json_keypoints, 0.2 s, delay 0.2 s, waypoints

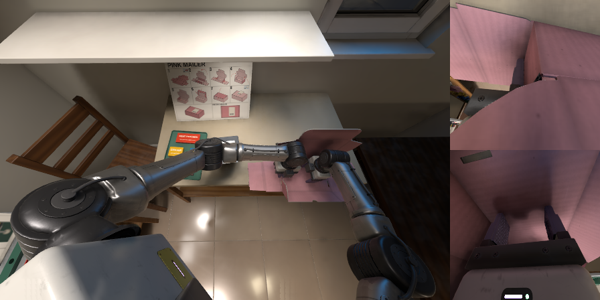R 645 -98 796, -3 3 -100, -73 -69 0, 66. L 553 -1 800, -8 -8 -99, 68 -73 1, 9. Base. Head 43 63. Camera 207 43 1488, 33 31 -89, 68 -73 0
{"right": {"points": [647.9, -102.0, 915.5, 675.6, -68.7, 795.7, 613.6, -127.7, 795.5]}, "left": {"points": [562.7, 9.0, 919.7, 563.0, -11.5, 800.6, 543.3, 9.7, 800.4]}, "base": [0.0, 0.0, 0.000], "head": [0.753, 1.105]}

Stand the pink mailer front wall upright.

{"right": {"points": [613.4, -137.0, 978.0, 634.8, -106.2, 861.6, 600.9, -138.1, 856.4]}, "left": {"points": [561.1, 10.8, 910.5, 573.1, -23.2, 791.4, 528.2, 25.1, 791.3]}, "base": [0.1, 0.0, 0.000]}
